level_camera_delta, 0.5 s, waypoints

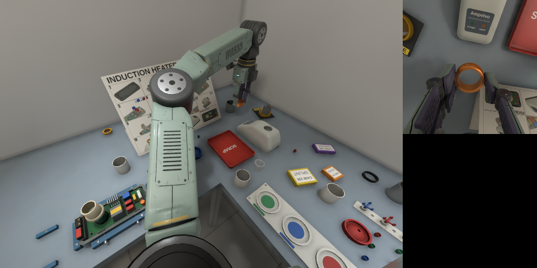R 165 343 585, 0 100 1, -71 1 -71, 41. Base. Camera 466, 0 68 73, 100 0 0

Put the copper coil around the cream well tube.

R358490357499508500497
